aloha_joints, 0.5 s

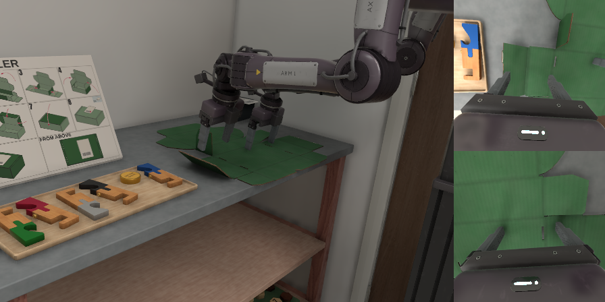R joints 11 -2 -21 64 5 -66 18, 504 -96 16, 17 0 -98, -2 -100 0, 110. L joints -7 4 -4 95 -20 -70 24, 457 179 85, 26 -8 -96, -3 -100 7, 80. Torso joints 924. Base. Camera -249 976 422, 60 -73 -32, -75 -66 8
[-0.127, 0.072, -0.069, 1.650, -0.346, -1.229, 0.411, 0.73, 0.185, -0.036, -0.359, 1.123, 0.079, -1.144, 0.307, 1.00, 0.924, 0.000, 0.000, 0.000]

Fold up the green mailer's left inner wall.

[-0.099, 0.077, 0.045, 1.474, -0.407, -1.078, 0.345, 0.73, 0.190, -0.040, -0.359, 1.089, 0.082, -1.117, 0.312, 1.00, 0.924, 0.000, 0.000, 0.000]
